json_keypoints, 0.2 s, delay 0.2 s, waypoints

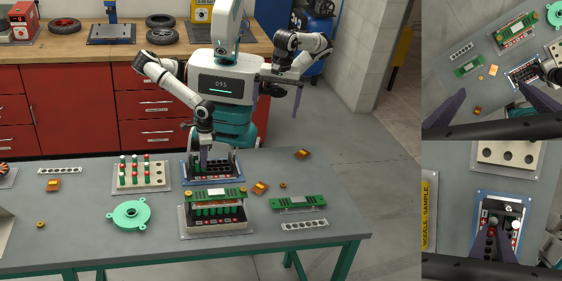R 400 -8 74, 0 0 -100, -93 -37 0, 20. L 436 250 395, 0 0 -100, 0 -100 0, 128. Base. Camera 1633 279 1094, -80 -17 -58, -23 97 4
{"right": {"points": [399.7, -7.9, 194.1, 418.5, -0.2, 74.2, 381.5, -15.2, 74.1]}, "left": {"points": [436.3, 250.6, 514.7, 436.5, 176.5, 394.8, 436.3, 324.5, 394.6]}, "base": [0.0, 0.0, 0.000]}

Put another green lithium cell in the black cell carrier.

{"right": {"points": [400.3, -8.6, 192.1, 425.9, 3.0, 72.1, 374.2, -18.4, 72.1]}, "left": {"points": [435.6, 250.7, 514.6, 435.8, 176.6, 394.7, 435.6, 324.6, 394.5]}}
